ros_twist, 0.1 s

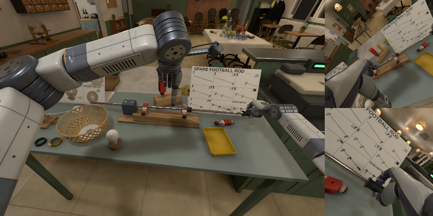R 763 -488 79, 34 -3 -94, 94 -7 34, 22, tips 16 29 124, 23 66 125, 7 66 125, -9 41 58, -21 41 53. L 548 -20 342, 0 0 -100, -100 0 0, 96, tips 15 12 123, 21 -106 124, 4 -106 125, -13 -107 122, -28 -104 102. Base. Head 2 38. Camera 137 3 597, 79 3 -62, 4 -100 0

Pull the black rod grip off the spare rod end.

right_twist: {linear: {x: -0.007, y: -0.103, z: 0.000}, angular: {x: 0.00, y: 0.00, z: 0.00}}
right_gripper: {position: 0.007}
right_thumb: {thumb_x: 0.000, thumb_y: 0.000, thumb_z: 0.000}
right_index: {index_x: 0.000, index_y: 0.000, index_z: 0.000}
right_middle: {middle_x: 0.000, middle_y: 0.000, middle_z: 0.000}
right_ring: {ring_x: -0.005, ring_y: 0.008, ring_z: -0.010}
right_little: {little_x: 0.000, little_y: 0.000, little_z: 0.000}
left_twist: {linear: {x: 0.000, y: 0.000, z: 0.000}, angular: {x: 0.00, y: 0.00, z: 0.00}}
left_gripper: {position: 0.096}
left_thumb: {thumb_x: 0.000, thumb_y: 0.000, thumb_z: 0.000}
left_index: {index_x: 0.000, index_y: 0.000, index_z: 0.000}
left_middle: {middle_x: 0.000, middle_y: 0.000, middle_z: 0.000}
left_ring: {ring_x: 0.000, ring_y: 0.000, ring_z: 0.000}
left_little: {little_x: 0.000, little_y: 0.000, little_z: 0.000}
cmd_vel: {linear: {x: 0.000, y: 0.000}, angular: {z: 0.00}}
head: {pan: 0.00, tilt: 0.00}
